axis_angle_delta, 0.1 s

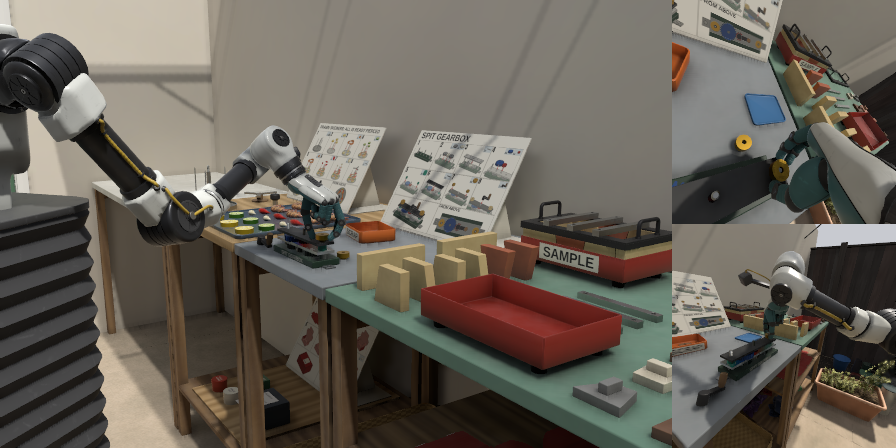R 512 -433 72, 0 0 -100, 15 -99 0, 28, tips 15 26 124, 24 68 125, 7 69 125, -10 42 56, -22 42 51. Base. Camera -782 -1009 386, 90 38 -20, 38 -92 -1

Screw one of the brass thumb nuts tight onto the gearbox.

position: 0.4 -1.4 -0.1; rotation: 0.04 0.03 1.00 1.5; gripper: 4.6; thumb: 0.0 -1.1 -0.1; index: 0.0 0.8 0.0; middle: 0.0 0.7 0.0; ring: 0.0 -0.2 0.6; little: 0.0 -0.1 0.3
base: 0.0 0.0 0.0
